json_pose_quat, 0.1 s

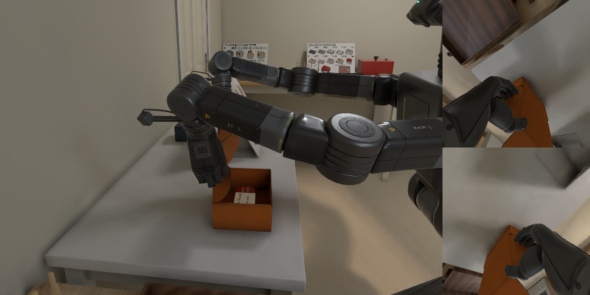R 626 -129 1002, -2 88 -48, -18 -48 -86, 58, tips 15 10 124, 21 83 125, 4 83 125, -12 84 121, -27 86 109. L 623 151 1002, -1 -88 -48, 19 -48 86, 57, tips 15 -11 124, 21 -83 126, 4 -83 125, -12 -83 122, -28 -85 109. Base. Camera 492 924 1330, 11 -93 -35, -99 -12 -1
{"right": {"position": [0.626, -0.129, 1.002], "rotation": [0.506, -0.858, 0.070, 0.055], "gripper": 0.058, "thumb": [0.015, 0.010, 0.124], "index": [0.021, 0.083, 0.125], "middle": [0.004, 0.083, 0.125], "ring": [-0.012, 0.084, 0.121], "little": [-0.027, 0.086, 0.109]}, "left": {"position": [0.623, 0.151, 1.002], "rotation": [0.506, 0.858, 0.079, -0.051], "gripper": 0.057, "thumb": [0.015, -0.011, 0.124], "index": [0.021, -0.083, 0.126], "middle": [0.004, -0.083, 0.125], "ring": [-0.012, -0.083, 0.122], "little": [-0.028, -0.085, 0.109]}, "base": [0.000, 0.000, 0.000]}

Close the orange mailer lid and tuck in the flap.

{"right": {"position": [0.624, -0.115, 0.996], "rotation": [0.501, -0.858, 0.087, 0.066], "thumb": [0.015, 0.011, 0.124]}, "left": {"position": [0.622, 0.138, 0.996], "rotation": [0.501, 0.858, 0.096, -0.061], "thumb": [0.015, -0.011, 0.125], "index": [0.021, -0.082, 0.126]}}
